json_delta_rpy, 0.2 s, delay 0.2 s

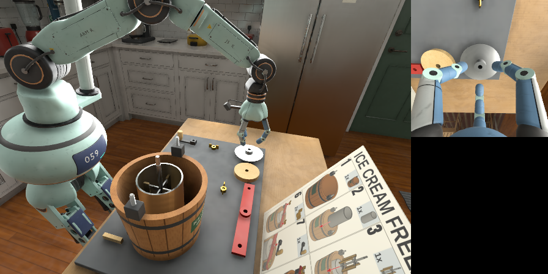R 590 201 85, -1 0 -100, 47 88 0, 52, tips 0 -34 147, 30 17 146, -29 17 146. Base. Camera 616 -480 499, -23 82 -53, 96 28 2

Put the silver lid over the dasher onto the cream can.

{"arm": {"position": {"x": 2.6, "y": 0.4, "z": -19.1}, "grip": 0.26, "thumb": {"thumb_x": 0.0, "thumb_y": 4.1, "thumb_z": 0.0}, "index": {"index_x": -2.9, "index_y": -1.5, "index_z": 0.0}, "middle": {"middle_x": 2.8, "middle_y": -1.5, "middle_z": 0.0}}}
